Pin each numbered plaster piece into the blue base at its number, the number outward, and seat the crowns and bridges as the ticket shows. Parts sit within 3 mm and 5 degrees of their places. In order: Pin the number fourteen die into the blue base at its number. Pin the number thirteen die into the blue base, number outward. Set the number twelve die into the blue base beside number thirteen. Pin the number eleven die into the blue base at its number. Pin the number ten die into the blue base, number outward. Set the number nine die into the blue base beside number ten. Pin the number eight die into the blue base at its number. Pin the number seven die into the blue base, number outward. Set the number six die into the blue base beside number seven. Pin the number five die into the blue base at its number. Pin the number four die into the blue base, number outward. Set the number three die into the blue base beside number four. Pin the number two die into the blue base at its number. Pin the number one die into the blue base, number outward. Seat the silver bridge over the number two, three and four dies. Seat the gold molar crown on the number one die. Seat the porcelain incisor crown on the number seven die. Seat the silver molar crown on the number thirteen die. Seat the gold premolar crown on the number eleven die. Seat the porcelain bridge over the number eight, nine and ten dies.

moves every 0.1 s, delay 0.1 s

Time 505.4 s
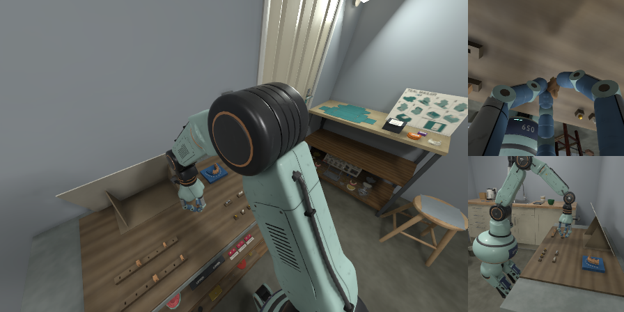C538 R465640347505600495587498549010t500493647i520512646m492505647e509526297

R518501563501516498500
R515501565501516497500
R511501567501516497500
R504501567501516497500
R497502564501515498500
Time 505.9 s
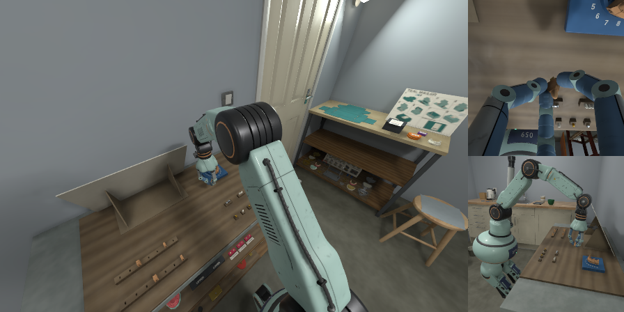C538 R473640382507599493598495520010t500493647i520512646m492505647e508539316

R491502555501513498500
R488502543501510498500
R490501527501506499500
R493501512501503500500
R496501504
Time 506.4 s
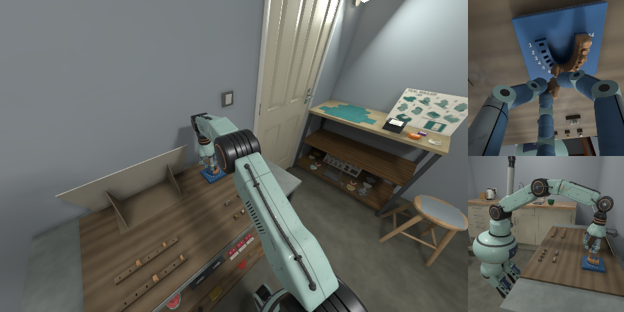C538 R470640405508599491600492501010t500493647i520512646m492505647e503563334

R498500501
hold
hold
R500504500501501500500
R500508500
